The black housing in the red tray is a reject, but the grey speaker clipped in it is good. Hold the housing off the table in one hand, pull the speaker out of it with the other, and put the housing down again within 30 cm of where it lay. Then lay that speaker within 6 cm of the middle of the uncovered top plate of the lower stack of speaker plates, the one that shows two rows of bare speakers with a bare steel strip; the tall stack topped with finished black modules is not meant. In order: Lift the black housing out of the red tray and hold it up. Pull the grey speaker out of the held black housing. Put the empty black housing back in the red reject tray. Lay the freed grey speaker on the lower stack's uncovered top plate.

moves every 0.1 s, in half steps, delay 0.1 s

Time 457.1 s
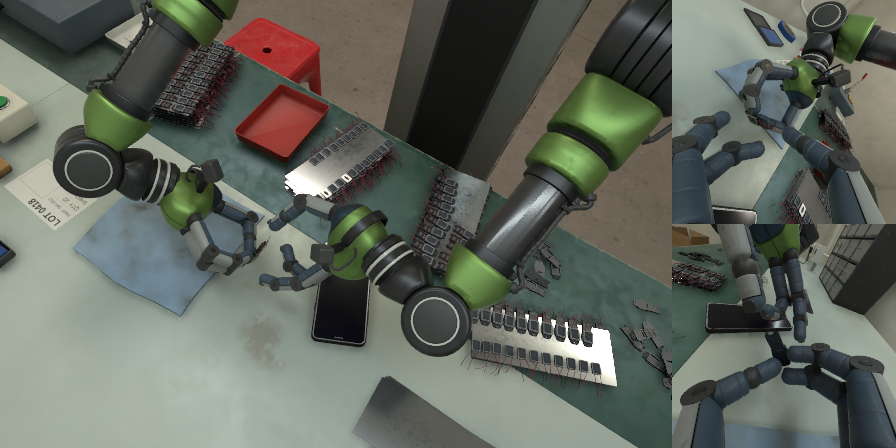C557 R483643326574538444459460418002t500489629i512511631m488504629e479560393 L492632332417542537502437577035t500507644i512434646m488474631e584565347

hold
hold
L499498503500498500500
L495498504501496502500
L493498508501492502500
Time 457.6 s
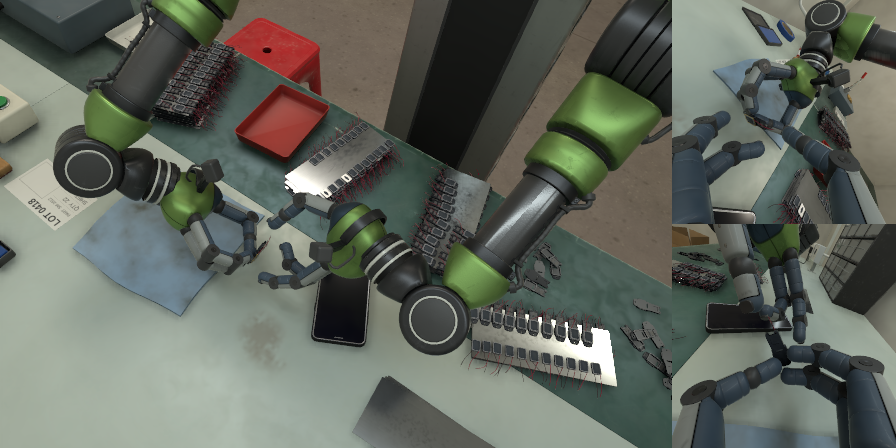C557 R483643326574538444459460418001t500489629i512512631m488503629e479560393 L492632332417542537502437578035t500507644i512434646m488474631e584565347

L491498509501492502500
L491498509499490503500
L488500508500492504500
L488504503
L487510500501496502500
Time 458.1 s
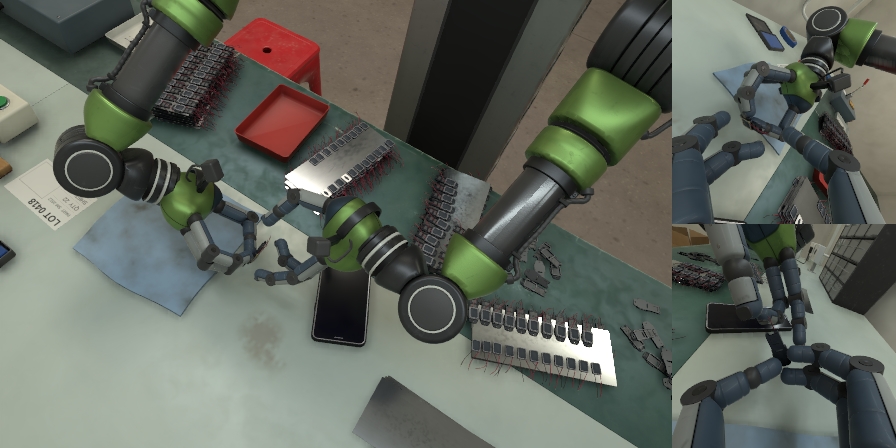C557 R483643326574538444459460418001t500489629i512512631m488503629e479560393 L490632334414540532499437577035t500507644i512434646m488474631e585565349

L487512495
L488512497
L492508497
R501498502 L497504499
hold
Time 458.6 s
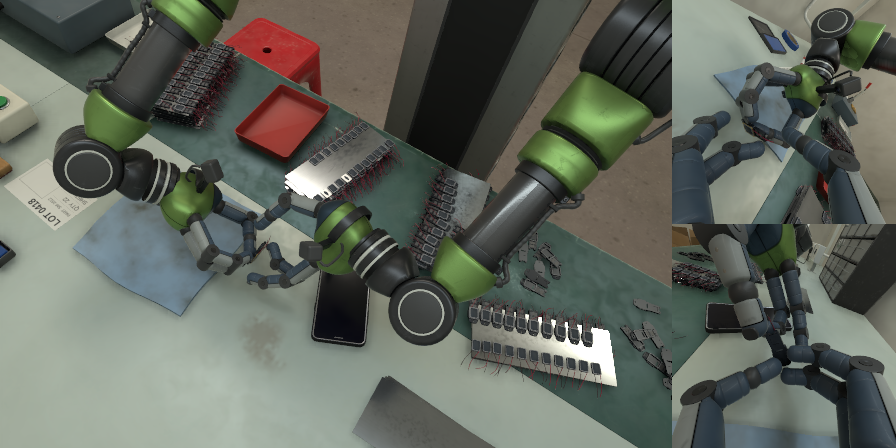C557 R483643326574538444459460418001t500489629i512512631m488503629e479560393 L487634333414540531498436577035t500507644i512434646m488474631e582565346

hold
hold
hold
L501500502501502502500
hold
L501500502503502501500
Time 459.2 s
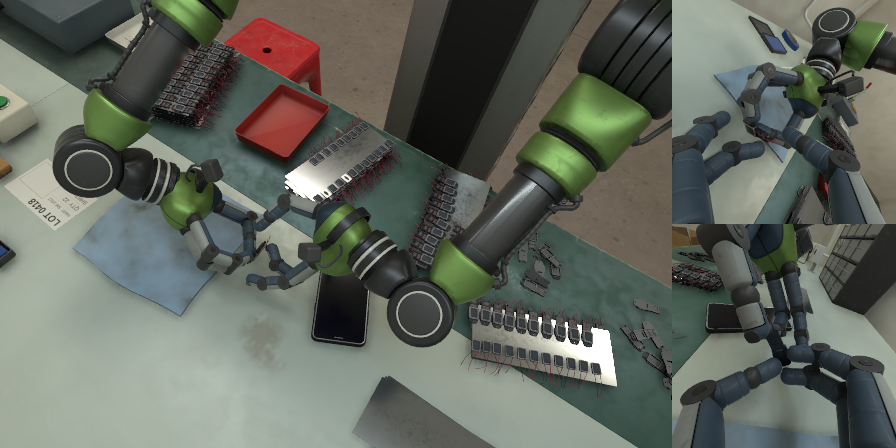C557 R483643326574538444459460418001t500489629i512512631m488503629e479560393 L487634333414539532499436577035t500507644i512434646m488474631e581565345

L501498502503502501500
L500498500503502501500
L500498500502502504500
L500500500502504504500
hold
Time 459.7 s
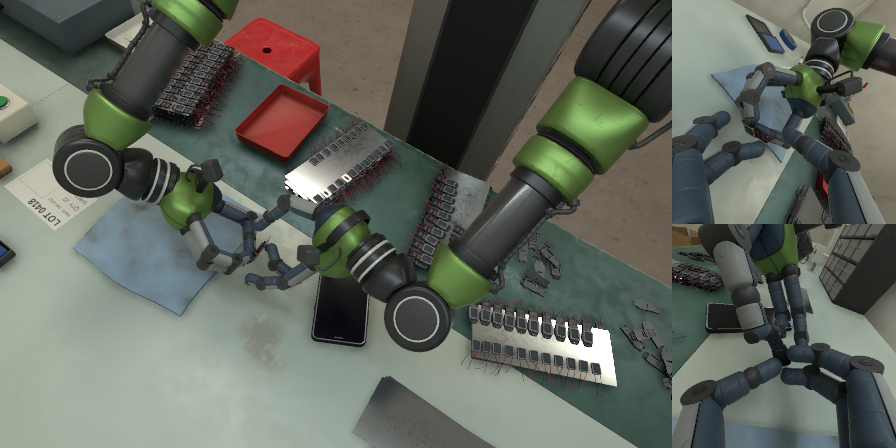C557 R483643326574538444459460418001t500489629i512512631m488503629e479560393 L487634333414537533501435576035t500507644i512434646m488474631e580564344

L503498501503504501500
L503498501503502501500
L501498502503502501500
L501498502503502501500
L501498502502504504500
